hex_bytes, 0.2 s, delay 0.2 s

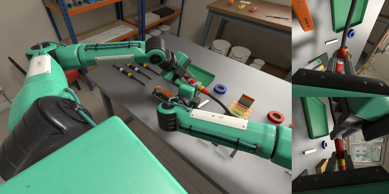R 198 427 448, 61 16 77, 2 -98 18, 20. L 178 433 501, 70 70 11, 61 -68 41, 21. Camera 1450, 0 73 68, 100 0 0

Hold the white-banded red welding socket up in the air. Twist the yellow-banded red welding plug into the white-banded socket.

800800800800800800FFF7FE7FE80380771F800ACD
